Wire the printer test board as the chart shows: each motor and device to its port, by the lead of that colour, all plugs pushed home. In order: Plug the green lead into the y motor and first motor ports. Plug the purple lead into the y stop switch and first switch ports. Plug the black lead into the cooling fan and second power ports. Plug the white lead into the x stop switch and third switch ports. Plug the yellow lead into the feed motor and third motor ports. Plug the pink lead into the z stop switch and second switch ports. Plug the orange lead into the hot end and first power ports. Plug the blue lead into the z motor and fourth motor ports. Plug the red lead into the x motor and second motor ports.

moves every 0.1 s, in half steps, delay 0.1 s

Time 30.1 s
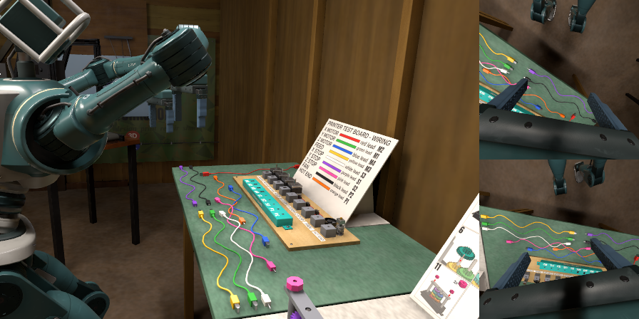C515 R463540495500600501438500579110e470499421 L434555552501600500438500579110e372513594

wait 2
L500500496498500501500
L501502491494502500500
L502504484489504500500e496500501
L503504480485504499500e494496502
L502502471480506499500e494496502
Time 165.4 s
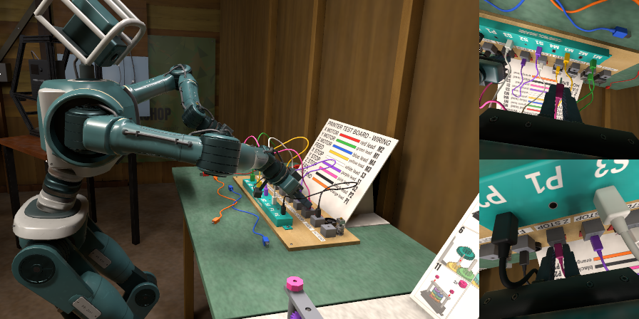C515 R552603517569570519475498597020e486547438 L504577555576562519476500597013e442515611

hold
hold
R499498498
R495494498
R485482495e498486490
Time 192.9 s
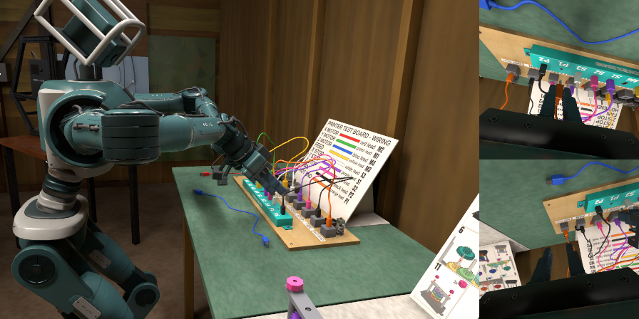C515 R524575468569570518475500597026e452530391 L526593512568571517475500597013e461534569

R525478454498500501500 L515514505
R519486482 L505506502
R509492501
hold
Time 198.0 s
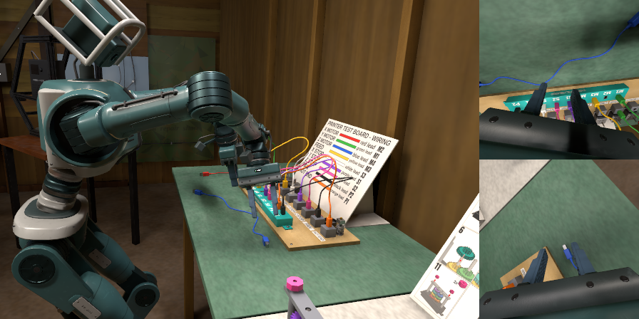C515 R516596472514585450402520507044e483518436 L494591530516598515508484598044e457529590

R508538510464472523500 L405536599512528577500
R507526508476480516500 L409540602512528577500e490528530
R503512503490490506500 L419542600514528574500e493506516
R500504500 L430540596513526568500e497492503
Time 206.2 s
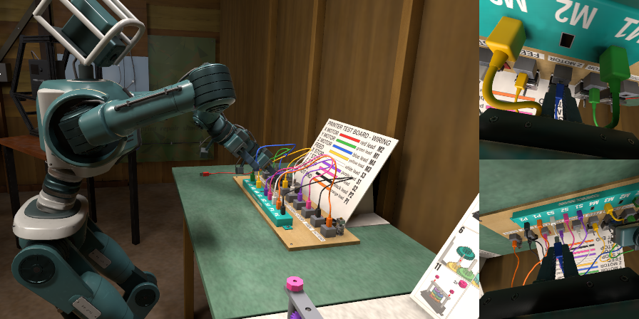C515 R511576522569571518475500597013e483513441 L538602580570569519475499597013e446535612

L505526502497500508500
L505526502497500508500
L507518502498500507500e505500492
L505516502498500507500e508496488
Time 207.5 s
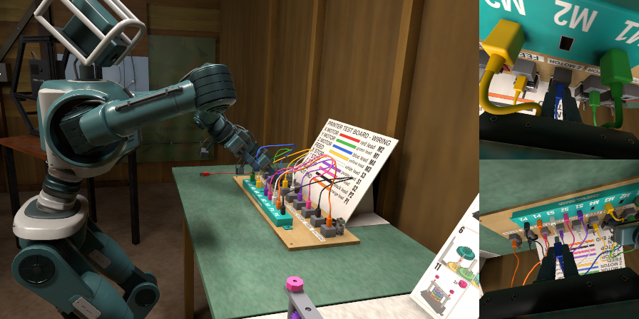C515 R512576522568571518475500597013e483513441 L538604580569570518475499597013e446534612

hold
hold
hold
L497498499
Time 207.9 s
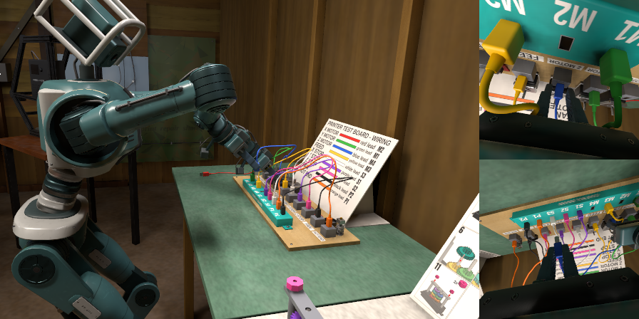C515 R512576522568571518475500597013e483513441 L538604580569570518475499597026e446534612

L492490497
L481476495
L467460493
L453442488
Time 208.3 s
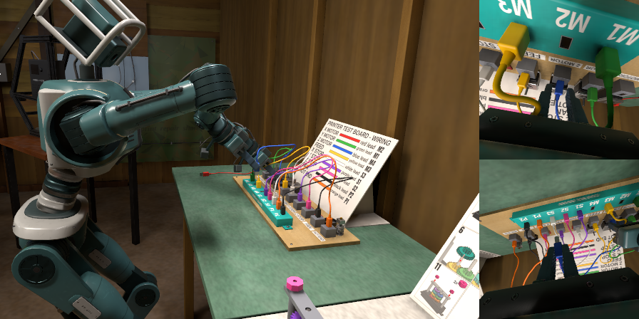C515 R512576522568571518475500597013e483513441 L535600579569570518475499597026e445532613

L439430485e468450527
L426426481e463446527
L415432479e463454525
L405442477e461460526
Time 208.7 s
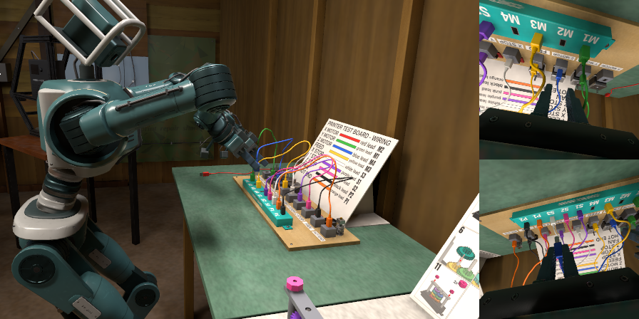C515 R512576522568571518475500597013e483513441 L521586576569570518475500597026e439523619

R500500504 L403450482e460466524
R498500516 L408456495e453470529
R495504536 L422458521e440478538
R490512568 L446456560e418488553
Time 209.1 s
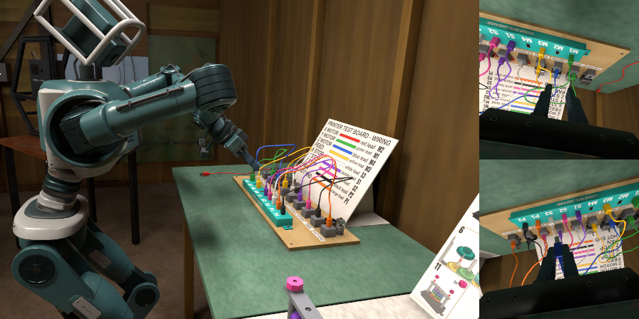C515 R511576524568571518475500597013e483513443 L502576573569570518475500597026e430516624

R488524590 L466462590e403502559
R491538598 L480474609e396518557
R502550589499500498500 L486488602499500503500
R521554571 L490496579
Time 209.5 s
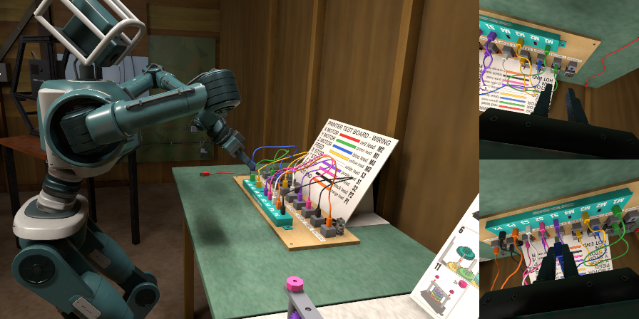C515 R509583542568571518475500597013e485516460 L495569592569570518475500597026e411516636

R538550548500498500500 L493502550
R548544524e502528523 L498502522
R544536513
R530526506
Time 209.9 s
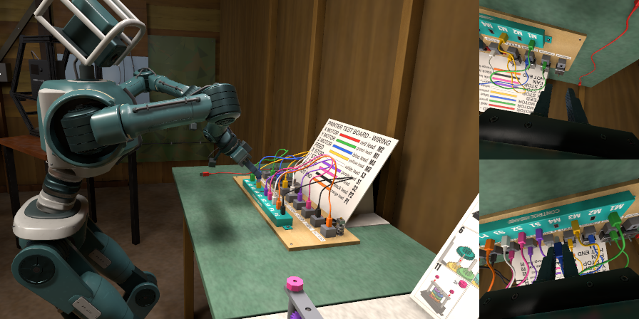C515 R517593552568571517475500597013e486525472 L494569601569571517475500597026e400521640

R516516502
hold
hold
hold
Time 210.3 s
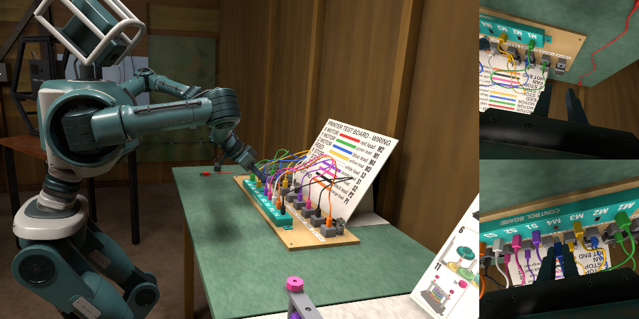C515 R520595552568571518474500597013e486527473 L494569601568571518475500597026e401521640

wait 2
R500506500
R498514501502502499500
R496522500
R496522500
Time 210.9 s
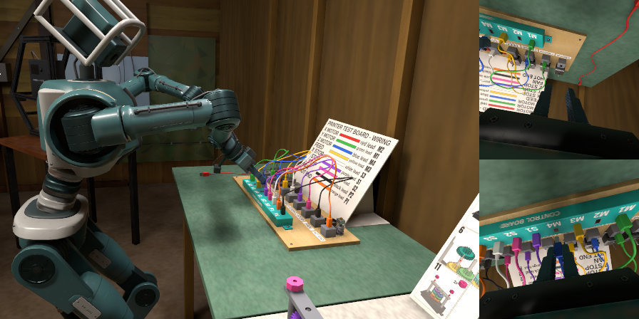C515 R520597552568571518475499597013e486528473 L494569601568571518475500597026e401521640

R498520501
R500516500
R500512500
R500510500
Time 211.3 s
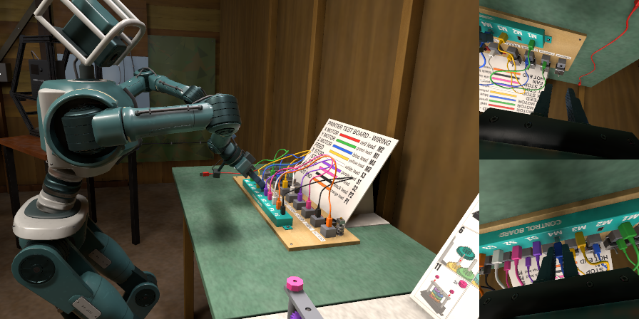C515 R519601552569570518475499597013e486531474 L494569601568571518475500597026e401521640

hold
hold
hold
R502514499500500500500
R502522499502500499500
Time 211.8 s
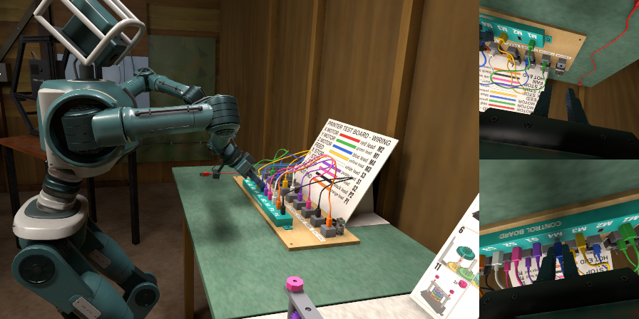C515 R519601552569570518475499597013e486532474 L493569600569571518475500597026e401521640

R503524501
R504524500499500503500
R505524502497500508500
R505518502497500510500
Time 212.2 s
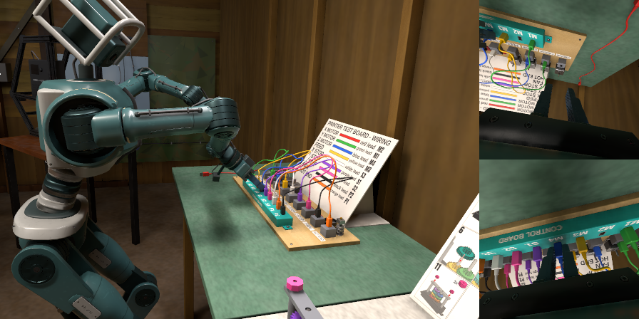C515 R519604552570570518476499597013e487533474 L493569600569571518475500597026e401521640

R504516500497500510500
R504514500499500509500e500500500
R500506500501500502500e499492498
R497498499502498495500
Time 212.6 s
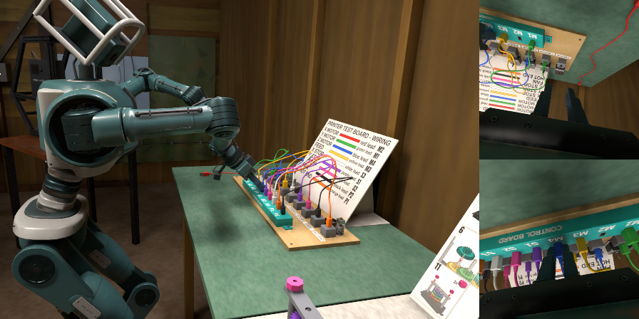C515 R520604552566573517476499597013e487533474 L493569600569571518475500597026e401521640

R497496499502500495500
R498496501501500497500
hold
hold
R498496501500500500513 L506492500507508502518
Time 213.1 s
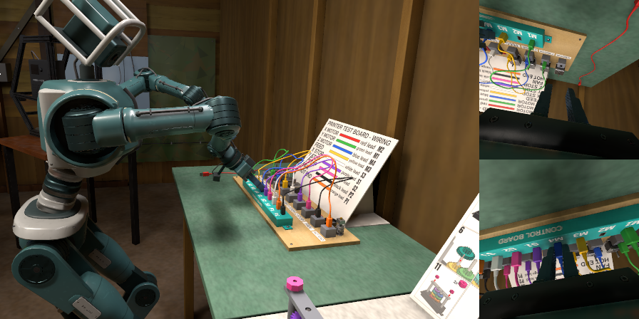C515 R519604552569570518475499597013e486532474 L494569601568571518475500597026e401521640

L516482498517518504500
R495496498 L529468497531532509500
R494494496 L539460496542544514500
R484480493 L547450495549552515500e532452473
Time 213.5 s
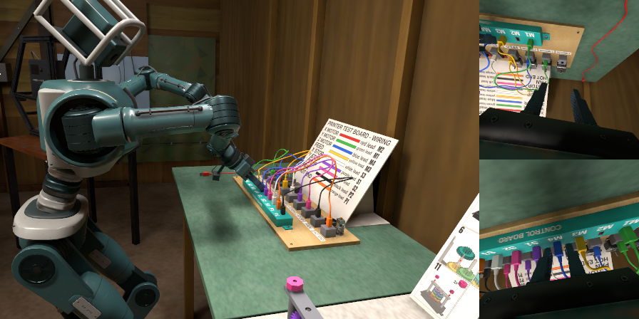C515 R519603552569570518475499597026e486532474 L497566600568571518487488598044e403518639

R469462493 L550448496553556516500
R454442492499500503500 L550448496556558517500
R440434493497500510518e493450492 L550454496556558517500
R425444499492498524500 L552462497556558517500
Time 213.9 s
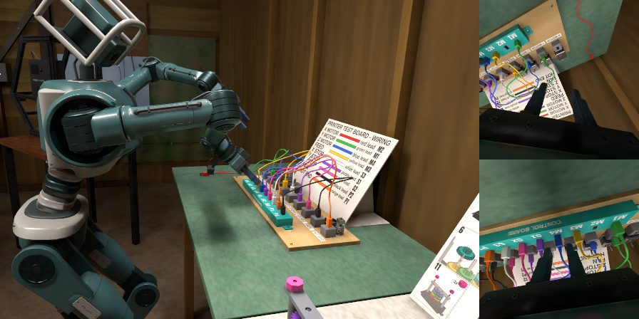C515 R513596551568571518475499597026e486527472 L507555599566573518527454584044e410509633

R414464505486498542500 L551474498553556516500
R403490514480498559500 L551488498553556516500
R390508521476496571500 L553496499556558517500
R381520520475494578500 L553500499556558517500e540488465
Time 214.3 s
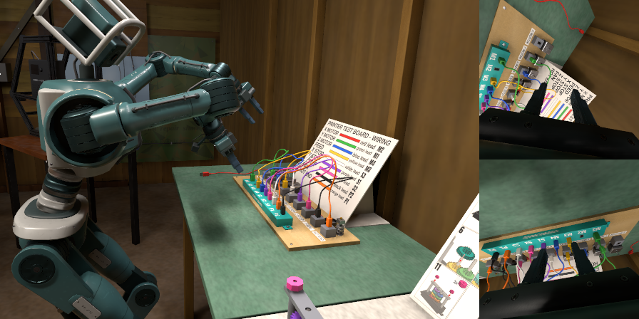C515 R496587551547588512474501597044e485521473 L517549599565574520562434543044e418504627

R379526519475494580500 L553502499553558516500e538490466
R378532517476494578500 L552502497553558516500
R379538515476494578500 L553504499556558517500
R387542514477496573500 L553506499556558517500
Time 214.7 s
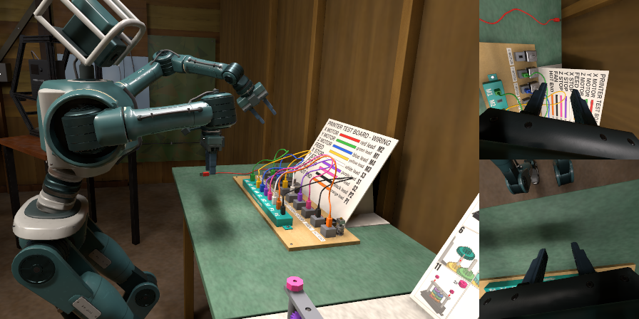C515 R471592555493600495469502595044e484532483 L528549599564574522577437488044e427503620

R400540513479496568500e474578555 L554506496553558516500
R423532511484496553500 L554508496553558516500
R449522507488498535500 L555508498555556515500
R475512503494500517500 L552510497553554514500
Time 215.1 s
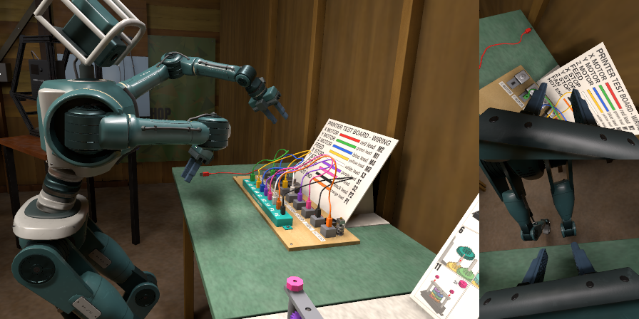C515 R450600558449583480464500593044e479547493 L540551598564573524567462436044e435505613

L548510496548552514500e534514465
L538508498537540512500
L525502499526526507500
L513502499514514503500
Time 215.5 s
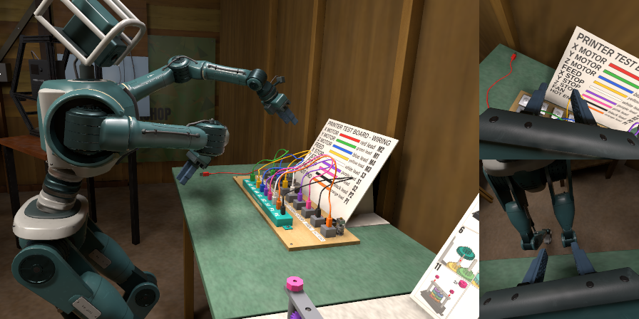C515 R447601558442579478464500593044e478551495 L550553598566571525542494409044e443508606

L504500499
hold
hold
hold
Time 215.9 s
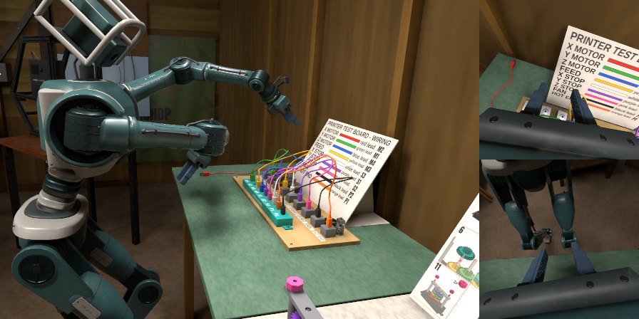C515 R447601558442579478464500593044e478551495 L551553597566571526536500407044e444509605

B501502500
B504506500
R500500500 B507512500
B509518500
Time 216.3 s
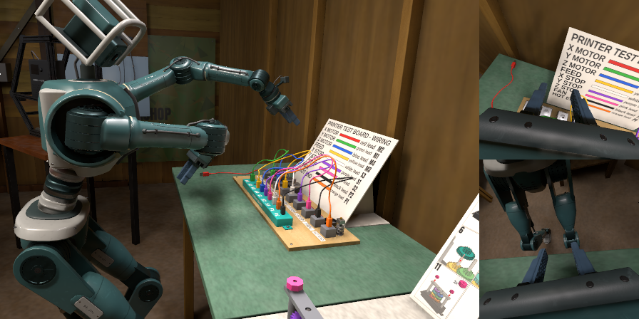C515 R448601560443579478464500593044e478551496 L552553599566570526536500407044e444509606

B511522500
B514526499
B516529499
B518533499
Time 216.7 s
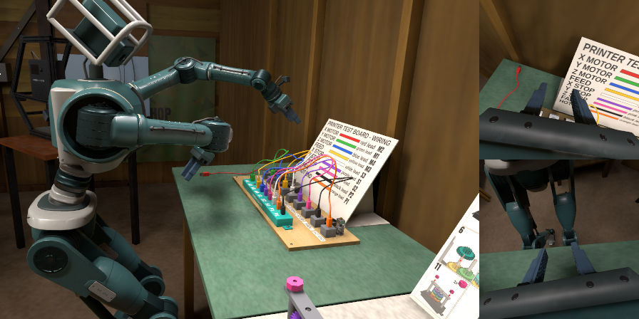C515 R450601570443579478465500593044e480551505 L554553609566571525536500407044e446509616

B519535500
B520537500
B520538500
B521539499
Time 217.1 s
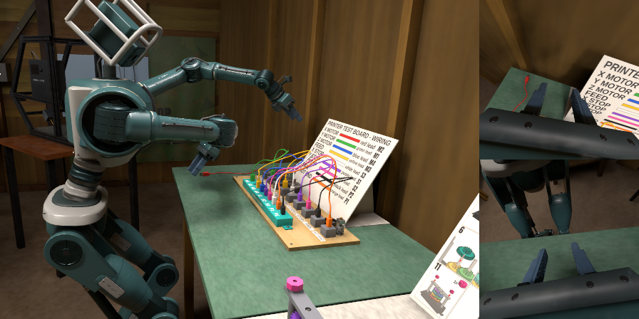C515 R454601586442579478465500594044e484551521 L559553626566571525536500407044e450509631

B521539499
B520538499
B519536500
B518533500
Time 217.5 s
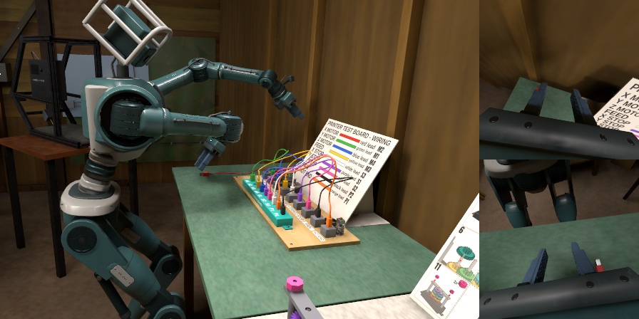C515 R459601604442579478465500594044e489551539 L563553643566571525536500407044e455509649

B517530500
B515527500
B512523500
B510519499
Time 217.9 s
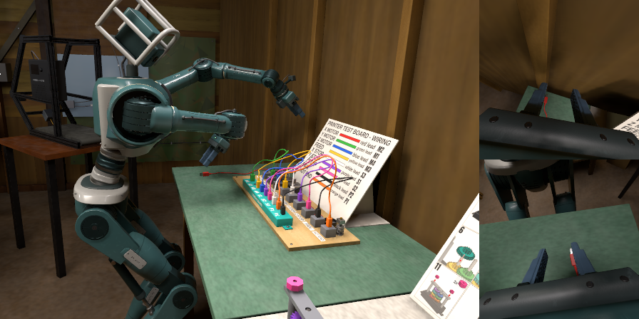C515 R463601618442579478465500594044e492551553 L567553657566571525536500407044e459509663

B508514499
B505509500
B502504500
hold
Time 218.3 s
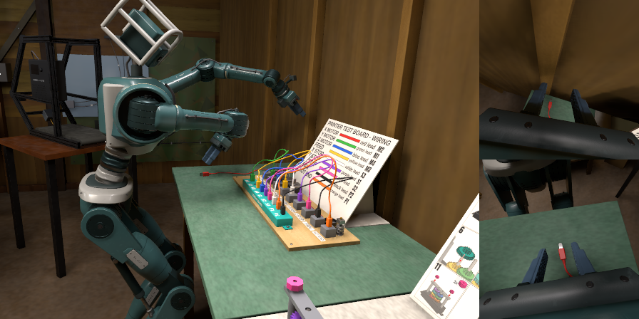C515 R464601623442579478465500594044e494551560 L569553662566571525536500407044e461509670

hold
hold
hold
R500508500 L500516500
R498518501 L498536501
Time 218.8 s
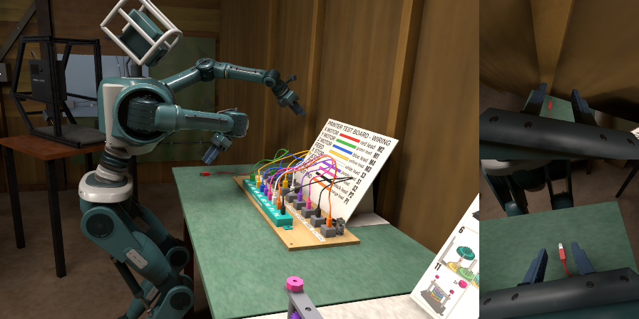C515 R464601623442579478465500594044e494551560 L568553662566571525536500407044e461509670

R499524503500498500500 L499566503
R499520503 L497590503
R498512501 L498604501
L498610501e514556509
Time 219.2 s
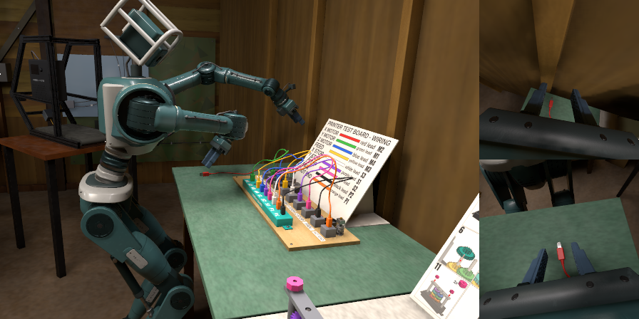C515 R464605624443579478464500593044e493553561 L568565663566571525536500407044e462514672

L496612501e515556505
L496612501e514562503
L497606499e510570505
L498600501500498500500
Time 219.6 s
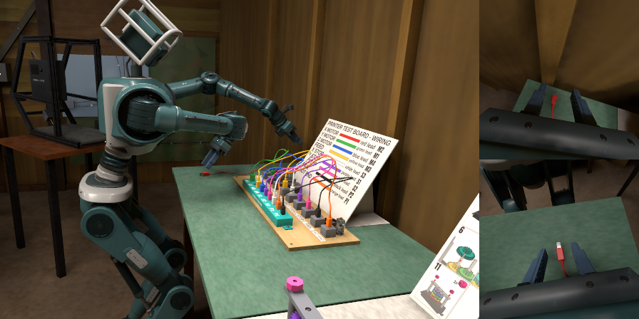C515 R464606624443579478464500593044e493553561 L568588663566571525536500407044e465525673

L499576503
L498550501500500500500
L498522501
L500508500
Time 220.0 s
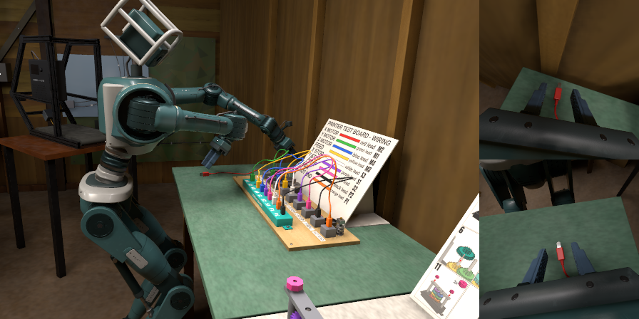C515 R464606624443579478464500593044e493553561 L568605663566571526536500407044e467536672

hold
L499500498
R502502499500500500478 L500500500500500500478
R504510499 L504506499
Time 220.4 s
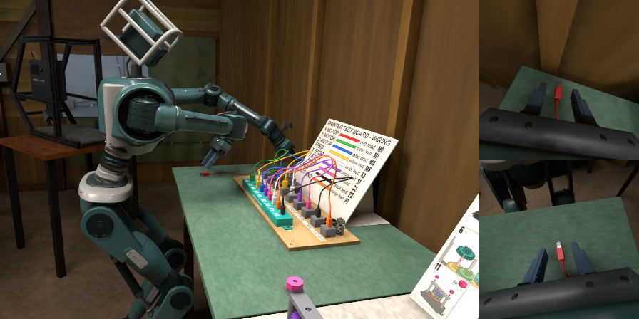C515 R464606624443579478464500593044e493553561 L568606663566571526536500407044e467537672

R504520499 L509518496
R503532497500498500500 L509530496
R501538497 L506536500
R500534500 L502534499
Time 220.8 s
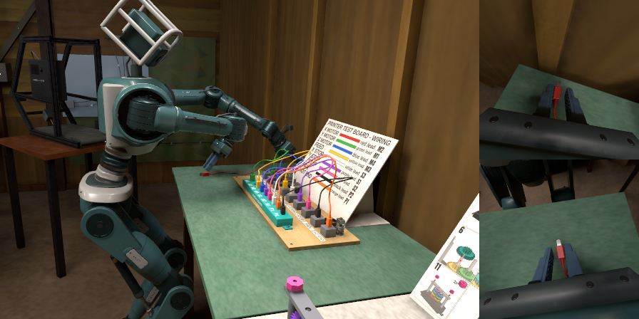C515 R464610623443579477464500593022e493555561 L569609663566571526536500407022e468540670

R500528500 L502526499
R500518500 L500518500
R500512500 L500510500
R500514500500500500500 L500512500
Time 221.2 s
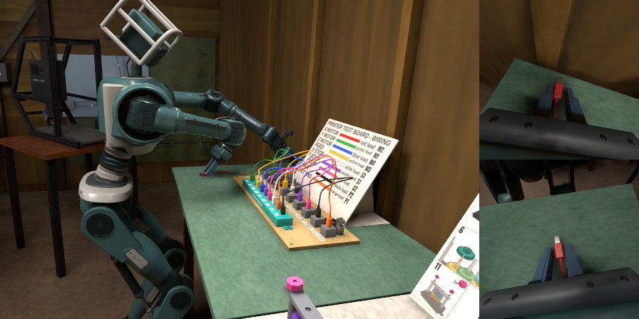C515 R464615623443579478463500593021e492558562 L569614662566570526536500407022e469543669

hold
hold
R502508499499500498479 L500506500499500503478
R502504499 L500502500
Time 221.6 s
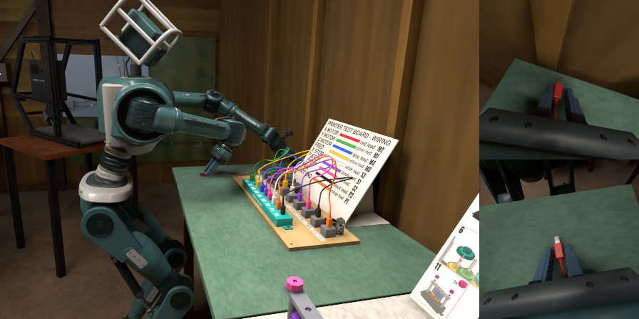C515 R464615623442578478463499593021e492558562 L569614662567570526536500407022e469544669

R501504497
hold
hold
R501496497 L501494502
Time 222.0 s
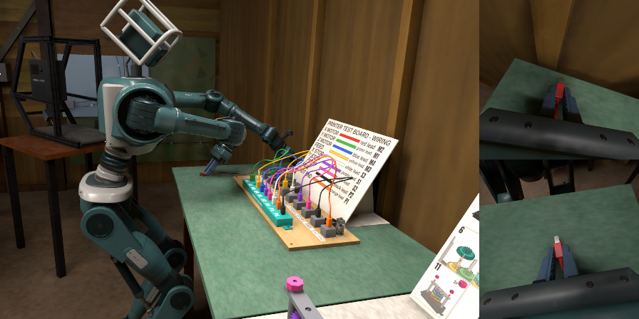C515 R464615624443579478463499593013e492558562 L569614662566571526536500407013e469543669

R501486497 L500486500
R505470496501500497500 L497470497496496500500
R512456491503502492500e520464484 L491458493490490497500e494468511
R524442480505502485500 L479450485478476493500
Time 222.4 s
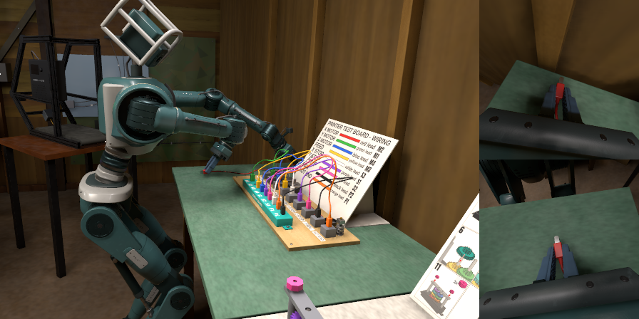C515 R465611623444580478463500593013e493557561 L569610662566571525538498408013e468541670

R536432471508502476500 L469448475466464490500
R548426464509502469500 L461444470456454487500
R553424460510502466500 L455444466452450486500
R558424456510502464500 L453444462449446485500
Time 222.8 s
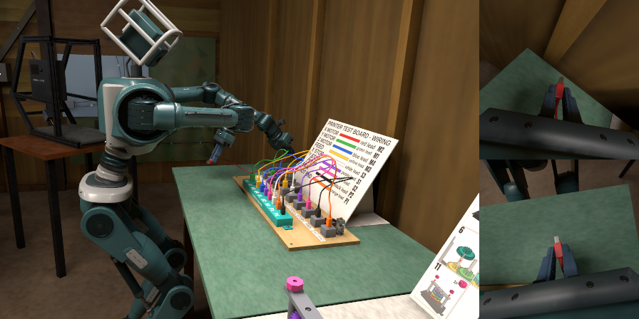C515 R473596616460590484465501594013e499544552 L562599657565572525560472425013e465534675

R559426458510502464500e514422441 L453446462451446485500
R561426457510502464500 L453452462449446485500
R561426457510502464500 L456456463449446485500e485486517
R561430457510502464500 L456464463449446485500
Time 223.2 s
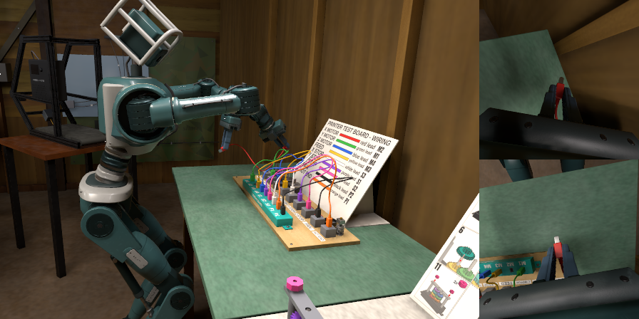C515 R486581607485599492467502594013e503529538 L552588649564573523576444468013e460531681

R561430459510502464500 L457470461449448485500
R561432459512502463500 L455478462449448485500
R563432457512502463500 L456478463449446485500
R563434457510502464500 L457480461449446485500
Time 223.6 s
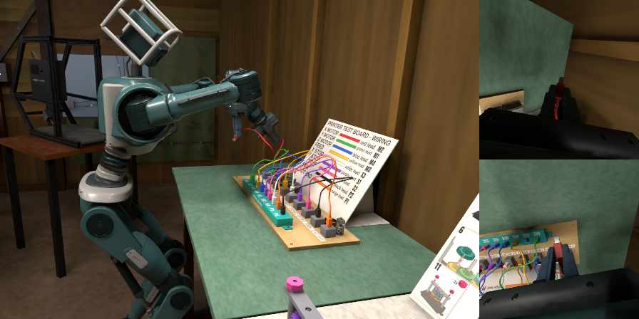C515 R499566599511599501469503595013e502517525 L543582641564574520571433519013e458531684

R561438457509502462500 L458480463449446485500e496508506
R558450456509502462500 L458482463449446485500
R557464454512502463500 L458482463449446485500
R557480454512502463500e486494435 L458486463449446485500
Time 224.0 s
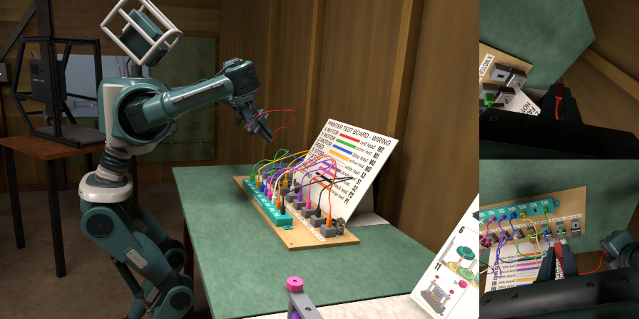C515 R511554590537593508471503596013e499511512 L534578633565574518547442566013e457533686

R557492454512502463500e484502437 L458486463449446485500
R553498454510502464500 L458486465449446485500
R552500452510504464500 L458488465451448485500
R548502453510504464500 L461490466452448486500
